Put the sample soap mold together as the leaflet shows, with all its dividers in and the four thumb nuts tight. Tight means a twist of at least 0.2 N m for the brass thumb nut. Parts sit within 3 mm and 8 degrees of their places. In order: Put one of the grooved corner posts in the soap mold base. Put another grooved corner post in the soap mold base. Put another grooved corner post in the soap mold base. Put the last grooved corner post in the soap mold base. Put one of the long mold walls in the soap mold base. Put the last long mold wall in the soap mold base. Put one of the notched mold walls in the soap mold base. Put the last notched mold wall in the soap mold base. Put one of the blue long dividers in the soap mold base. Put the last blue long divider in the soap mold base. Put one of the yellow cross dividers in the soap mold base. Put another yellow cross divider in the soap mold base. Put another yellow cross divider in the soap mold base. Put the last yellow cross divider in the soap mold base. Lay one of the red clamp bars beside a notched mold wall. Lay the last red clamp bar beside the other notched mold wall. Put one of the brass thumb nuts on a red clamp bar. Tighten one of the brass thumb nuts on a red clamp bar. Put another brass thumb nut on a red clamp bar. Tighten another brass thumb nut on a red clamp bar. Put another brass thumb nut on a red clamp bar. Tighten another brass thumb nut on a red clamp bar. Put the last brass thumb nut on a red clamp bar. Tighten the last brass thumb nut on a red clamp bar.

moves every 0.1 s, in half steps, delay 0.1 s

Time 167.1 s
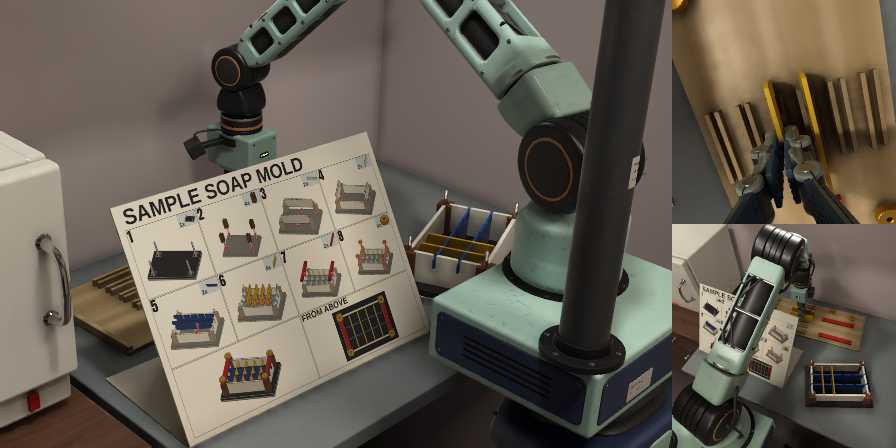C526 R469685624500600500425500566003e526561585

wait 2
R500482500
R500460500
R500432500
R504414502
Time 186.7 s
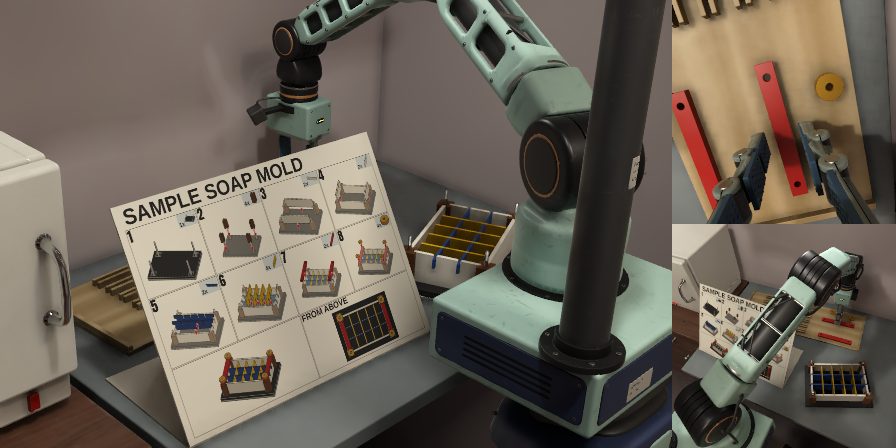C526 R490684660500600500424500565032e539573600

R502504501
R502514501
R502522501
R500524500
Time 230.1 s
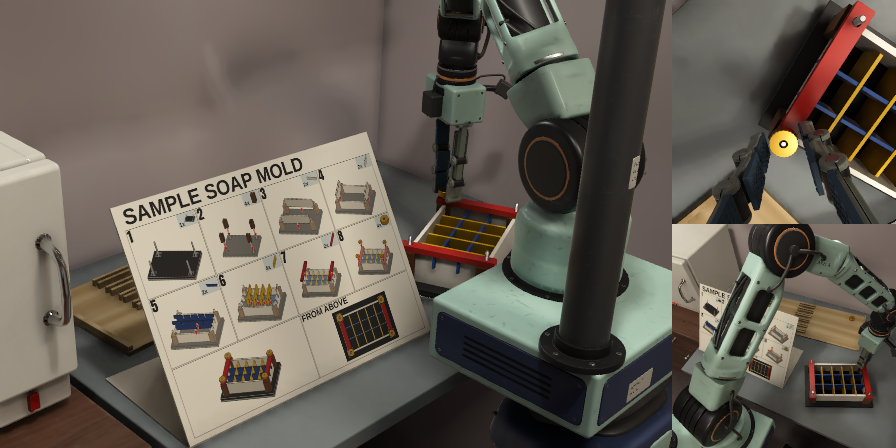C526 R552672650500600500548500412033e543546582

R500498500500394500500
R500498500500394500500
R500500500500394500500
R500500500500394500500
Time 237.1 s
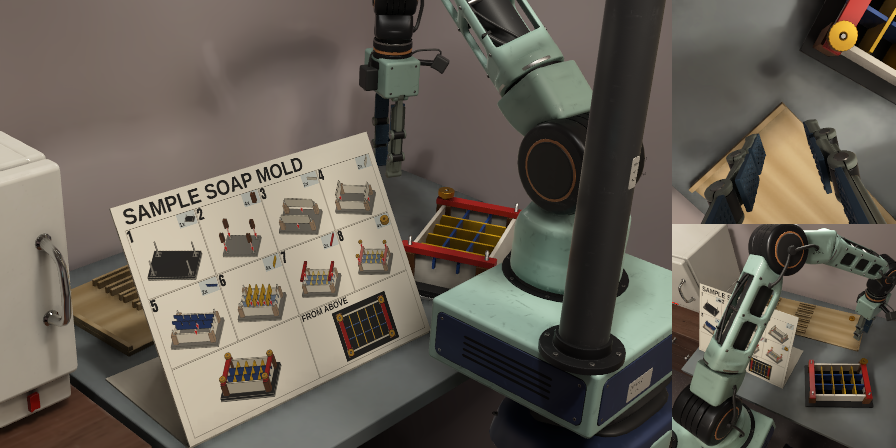C526 R526665662501600499544499410042e531555584

R437500530502396501500
R438500528500398500500
R438500528499398502500
R440506529499398502500
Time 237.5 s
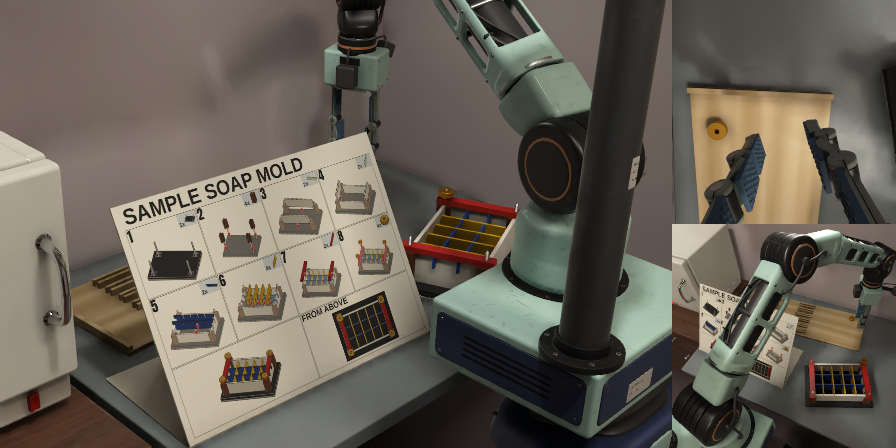C526 R512665668501600500595499469042e532561589

R438520528501398503500
R438538528501398503500
R443562526502408501500
R453574524502422501500
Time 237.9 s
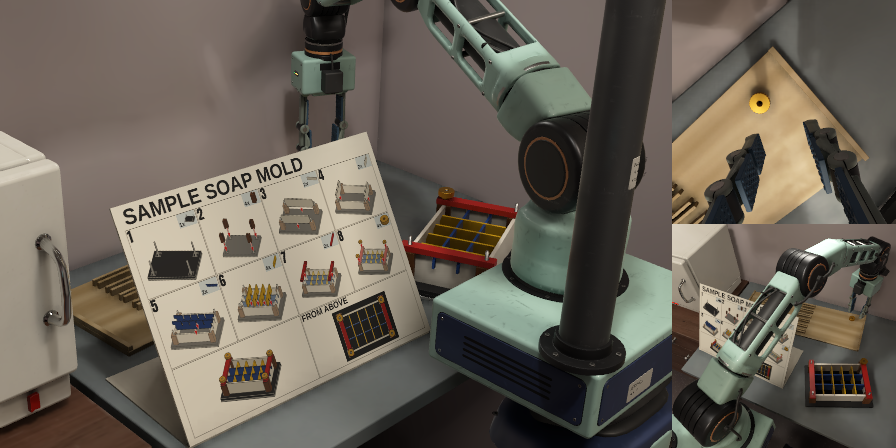C526 R498671675500600500589500545042e531573597

R468560516501444503500
R481540509501466503500
R491518505502486501500
hold
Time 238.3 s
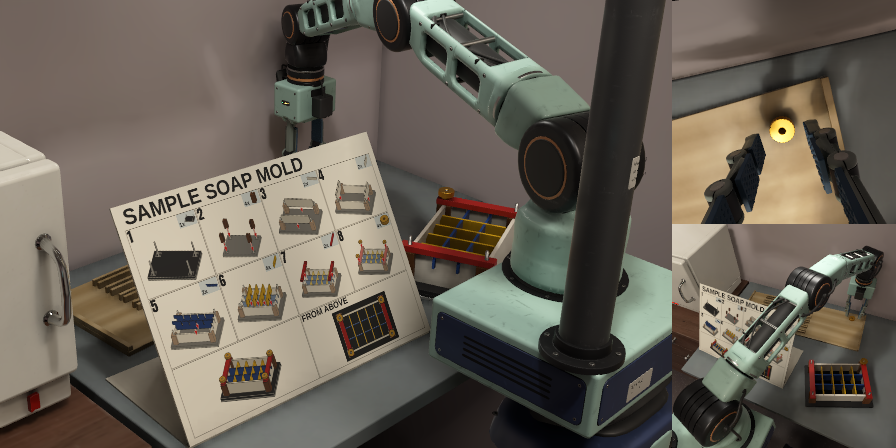C526 R492683677500600500567500574042e530588602

hold
hold
R500512500500500500500
R497524501
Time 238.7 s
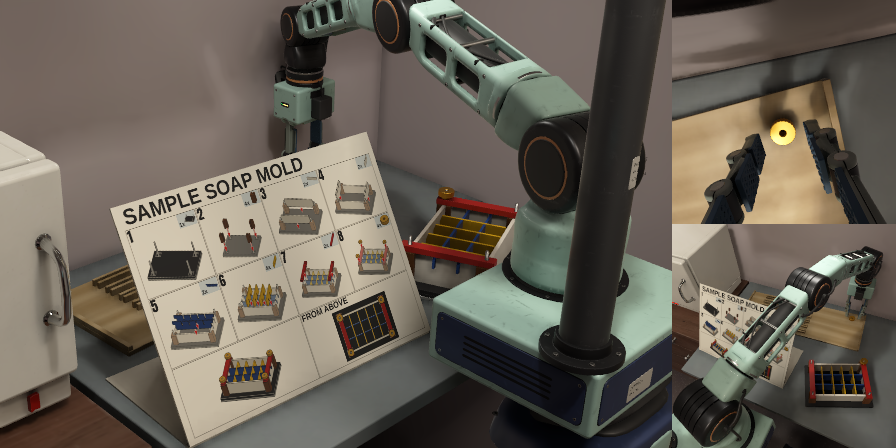C526 R492683678500600500567500574042e529589602

R499530502
R500526500
R501516498
hold
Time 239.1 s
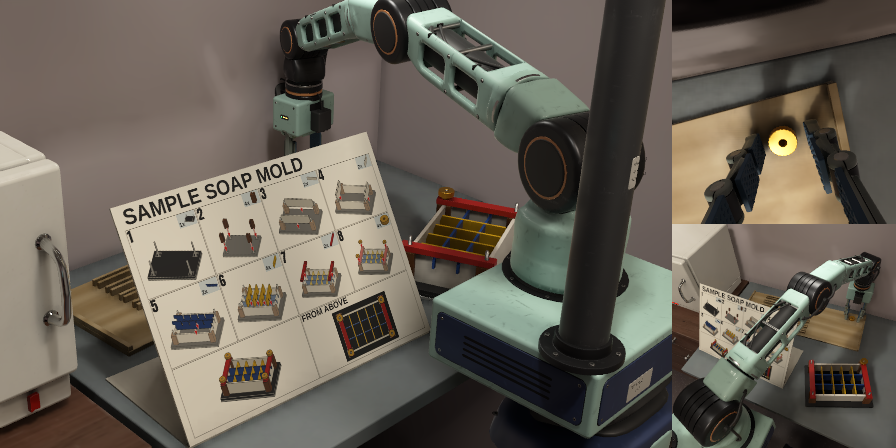C526 R492689678500600500567500575042e529593602

hold
R500500500500500500473
hold
hold
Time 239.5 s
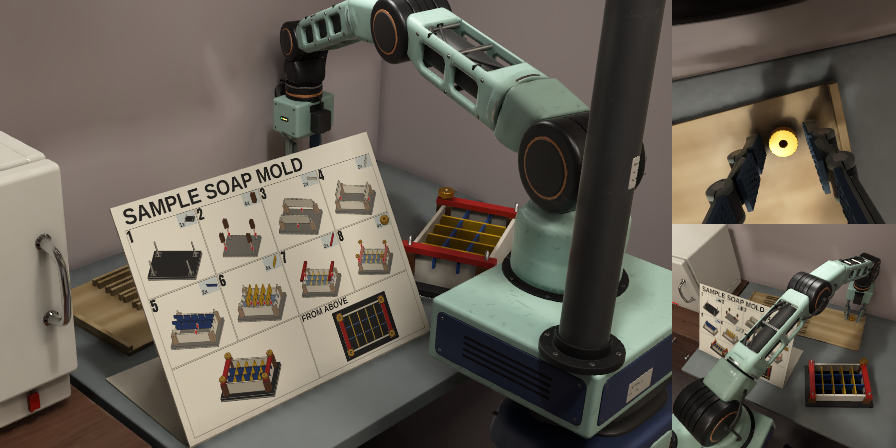C526 R492689678500600500567500575036e529593602

hold
hold
hold
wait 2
R500484500
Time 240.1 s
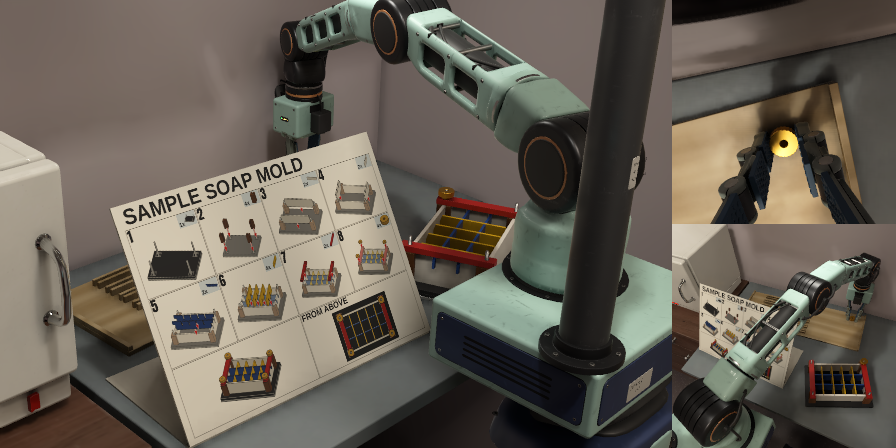C526 R492689678500600500567500575025e529593602

R502464501
R511438496500494500500
R523420489500484500500
R549410476500466500500e525396474
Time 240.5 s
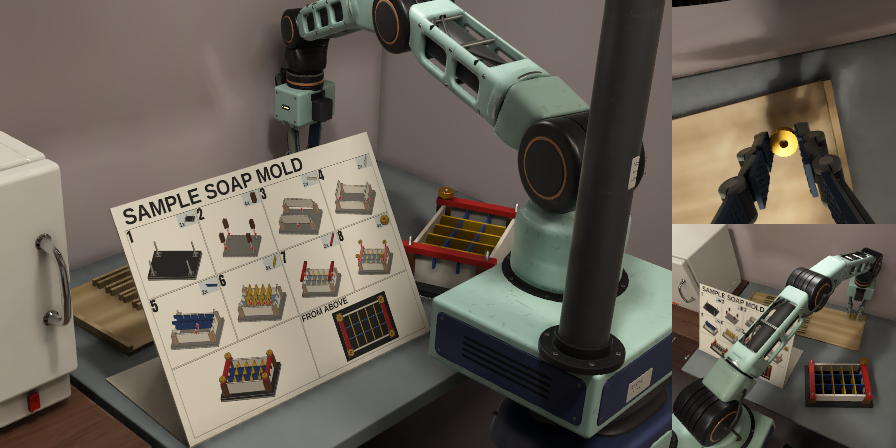C526 R493682677500600501565500576025e530587601

R576416465498448499500e542386467
R596442456498434499500
R606468453498426499500
R610488450496424498500
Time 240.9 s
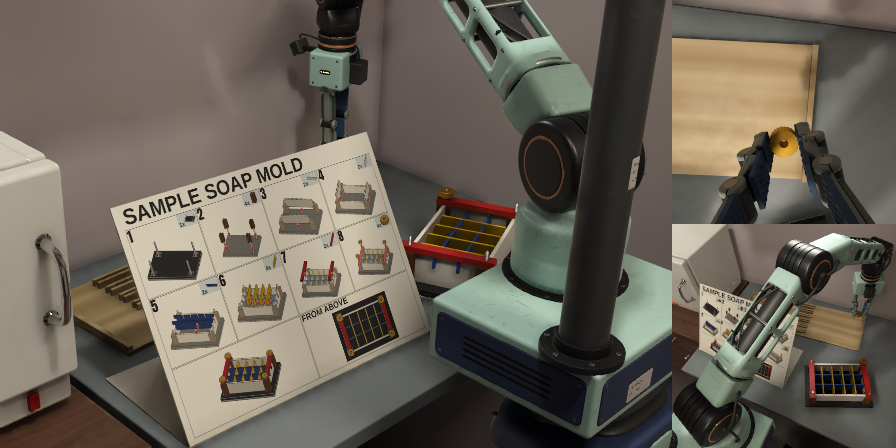C526 R508665671500600501533499594025e539562594

R611496448498422499500
R608500449498424499500
R610498450499424497500
R609498452499422497500
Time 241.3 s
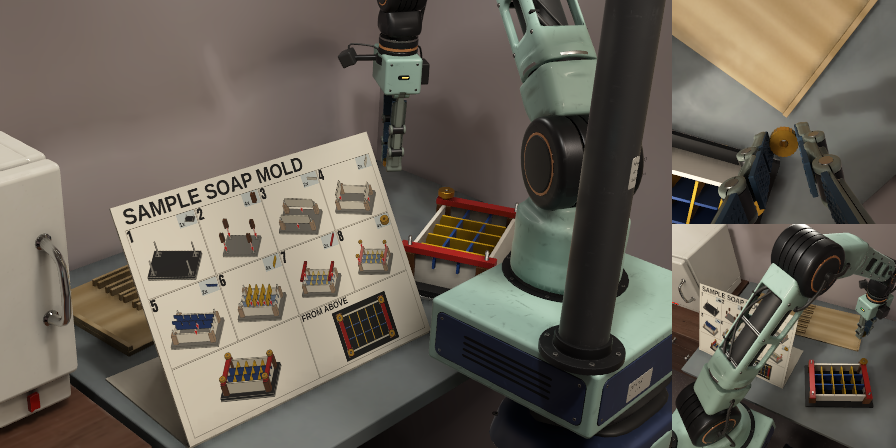C526 R532664660500600501475499597025e556547588

R609500452498422499500
R610500450498422499500
R607500451498424499500
R604498452500426500500
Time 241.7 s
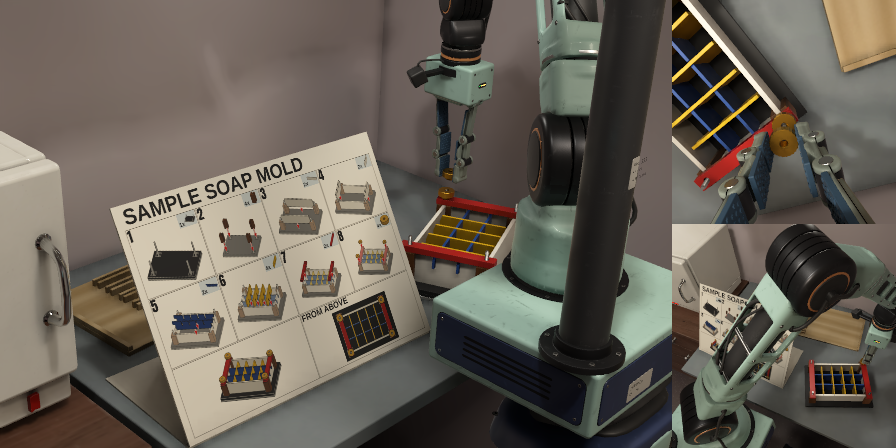C526 R557663649500600501425499567025e572539581

R596500456500432500500
R573504468498448499500
R548508478498466499500
R520516490498484499500
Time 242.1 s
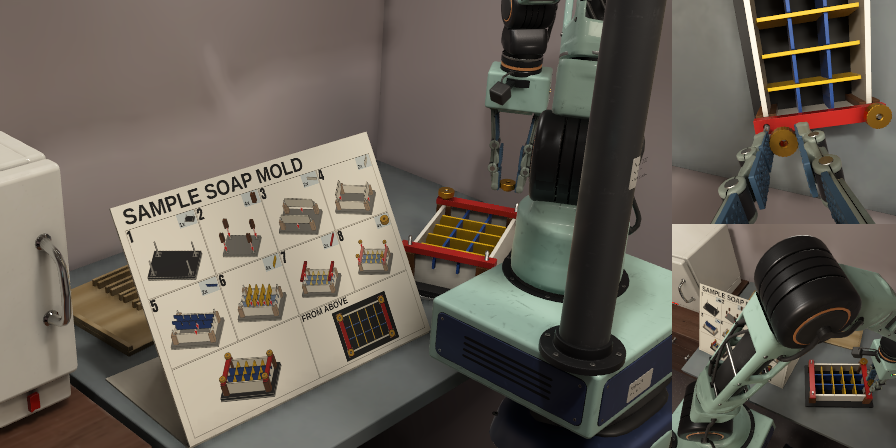C526 R577664640500600501403500523025e585535574

R506520496
R500514500
hold
hold
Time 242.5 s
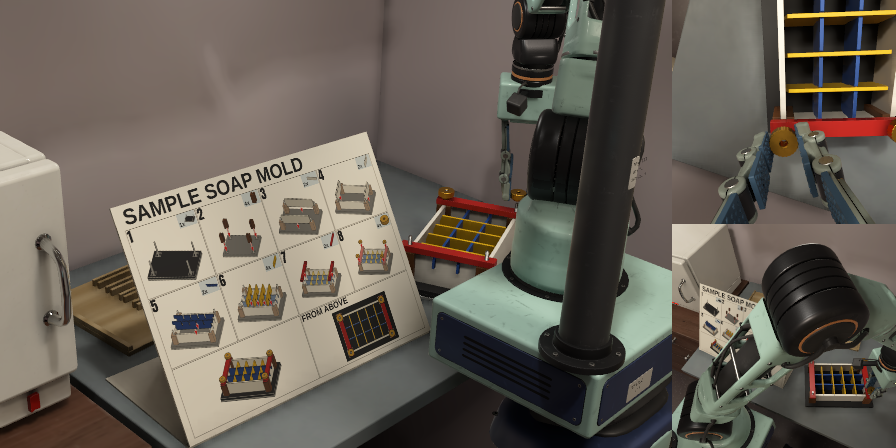C526 R580667638500600500401500516025e587536575

hold
R500500500
R500502500
R502504501
R502506501
R500510500
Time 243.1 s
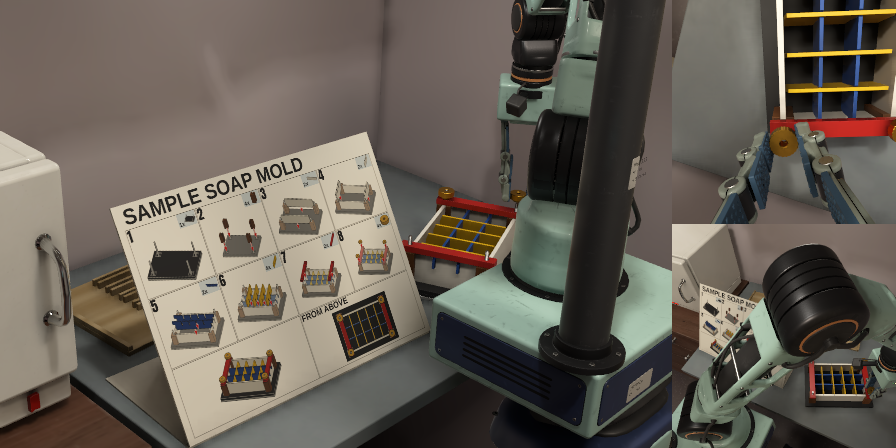C526 R580668638500600501401500516025e587536576

R500512500
R500512500
R500510500e512506503
R500510500e514506504
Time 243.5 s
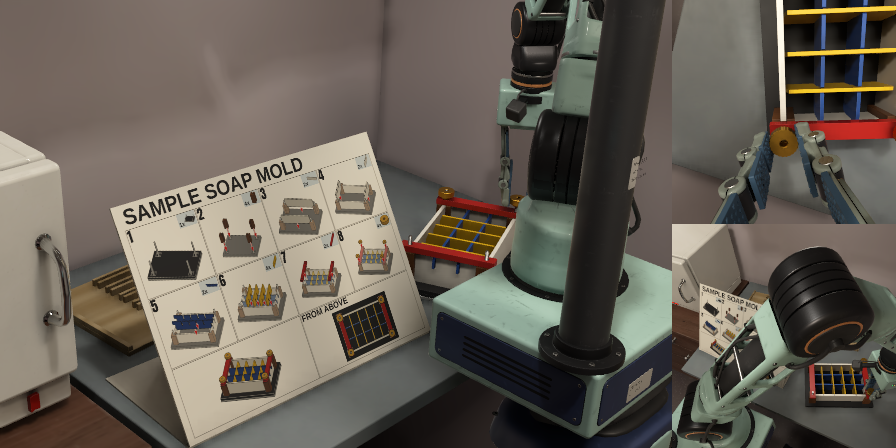C526 R580670638500600501401500516025e587537577

hold
hold
hold
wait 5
R500498500500528500504
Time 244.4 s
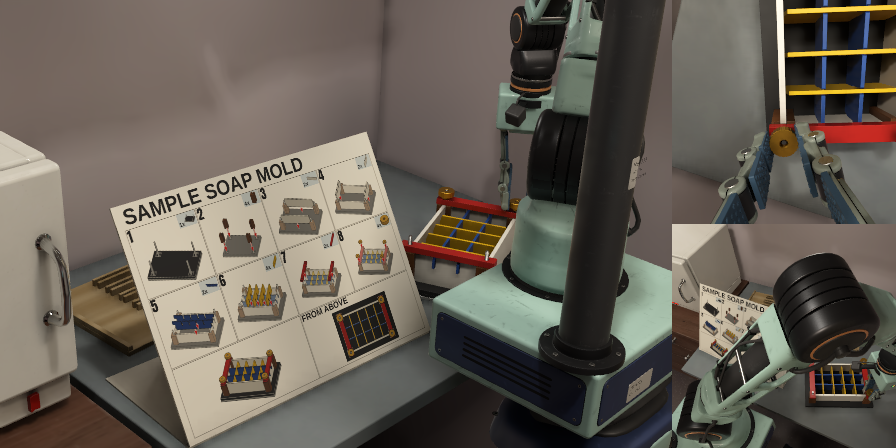C526 R580671638500600501401500516025e589538578

R500498500500558500500
R502498501500582500500
R502498501500598500500
R502498501500606500500
